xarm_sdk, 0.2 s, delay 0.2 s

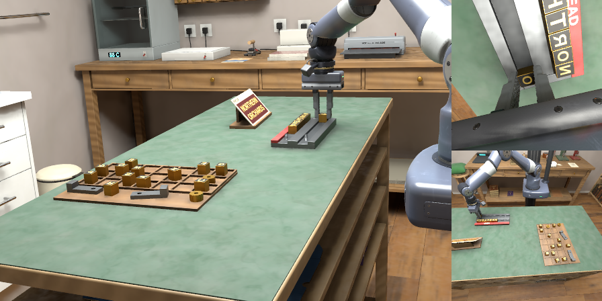R 494 -443 899, 0 0 -100, 100 8 0, 23. Base. Camera 13 1096 1243, 45 -86 -26, -89 -45 -6
arm.set_servo_cartesian([494.1, -442.6, 899.1, 179.9, 0.1, 94.6])
arm.set_gripper_position(178)
base.move(0.0, 0.0, 0.0)

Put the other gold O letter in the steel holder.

arm.set_servo_cartesian([494.7, -442.6, 898.7, 180.1, 0.1, 94.6])
arm.set_gripper_position(255)
base.move(-0.1, 0.1, 0.0)
